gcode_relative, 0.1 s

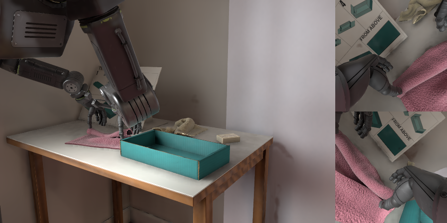R 496 58 775, 3 0 -100, 98 17 3, 59, tips 13 2 104, 18 73 105, 3 74 105, -11 74 102, -23 76 91. L 521 241 784, -5 1 -100, -100 8 5, 54, tips 12 -6 105, 18 -73 105, 3 -73 105, -10 -71 103, -23 -72 91. Base. Camera -332 -656 1082, 82 53 -20, 54 -84 -1

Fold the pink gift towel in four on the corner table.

T1 G91 G1 X-2.4 Y-0.2 Z6.1 A0.0 B0.0 C0.0 S53.3
T1 M100 (thumb) 0.0 2.5 -0.4
T1 M100 (index) 0.1 -1.8 0.0
T1 M100 (ring) 0.0 -4.4 0.0
T1 M100 (little) -0.2 -4.6 -0.6
T2 G91 G1 X-10.0 Y-1.0 Z4.3 A0.0 B0.0 C0.0 S48.3
T2 M100 (thumb) 0.2 -5.0 0.0
T2 M100 (index) 0.0 1.6 0.0
T2 M100 (ring) 0.0 4.1 0.0
T2 M100 (little) 0.0 3.5 0.1
